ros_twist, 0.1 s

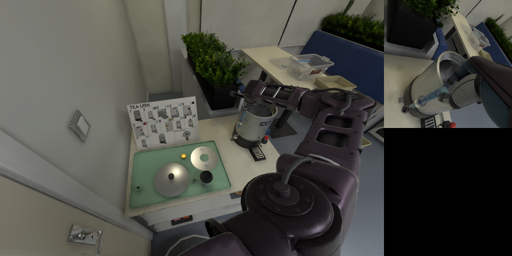R 399 -613 329, 2 -4 -100, 38 -92 4, 3, tips 13 29 104, 13 51 105, 6 38 53, -9 36 47, -18 35 43. Base. Head -37 48. Camera 113 -52 810, 54 -41 -74, -60 -80 0

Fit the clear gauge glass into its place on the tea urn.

twist: {linear: {x: 0.000, y: 0.001, z: -0.109}, angular: {x: 0.00, y: 0.00, z: 0.00}}
gripper: {position: 0.000}
thumb: {thumb_x: 0.016, thumb_y: 0.000, thumb_z: -0.001}
index: {index_x: 0.000, index_y: 0.000, index_z: 0.000}
middle: {middle_x: 0.000, middle_y: 0.000, middle_z: 0.000}
ring: {ring_x: 0.000, ring_y: 0.000, ring_z: 0.000}
little: {little_x: 0.000, little_y: 0.000, little_z: 0.000}
cmd_vel: {linear: {x: 0.000, y: 0.000}, angular: {z: 0.00}}
head: {pan: 0.00, tilt: 0.00}
